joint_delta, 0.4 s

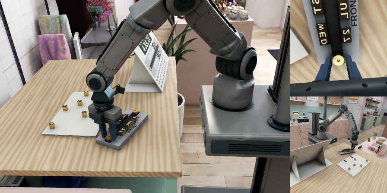R joints -48 41 -35 111 36 39 105, 504 172 42, 0 0 -100, -91 41 0, 31. Torso joints 559. Base. Camera 253 916 629, 13 -86 -49, -99 -11 -6

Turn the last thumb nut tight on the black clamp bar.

R598466631499364467080500 B500500500
